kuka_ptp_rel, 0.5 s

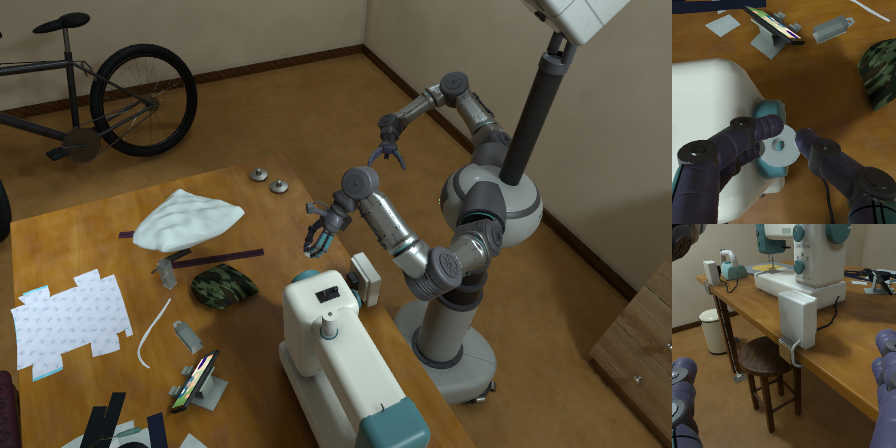R joints 117 53 40 104 23 -62 -34, 299 -87 184, -20 98 -7, 98 20 3, 83, tips 0 -50 96, 8 49 97, -8 49 97. L joints 140 66 75 91 73 105 -43, 350 405 321, 43 46 -78, 59 -79 -15, 9, tips 0 11 96, 8 -6 95, -8 -14 97. Torso joints 226. Camera 123 1013 1060, 19 -67 -72, -95 -32 5

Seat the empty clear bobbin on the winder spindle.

R: PTP_REL {A1 -0.03, A2 0.00, A3 0.00, A4 -0.07, A5 0.00, A6 -0.07, A7 0.00}
L: PTP_REL {A1 11.32, A2 15.89, A3 2.88, A4 12.52, A5 -5.34, A6 7.83, A7 -11.59}
L: GRIP(0.0)
L: SET_thumb({thumb_x 0.0, thumb_y -2.1, thumb_z -1.4})
L: SET_index({index_x 0.0, index_y 2.7, index_z -0.8})
L: SET_middle({middle_x 0.0, middle_y 1.4, middle_z -0.2})
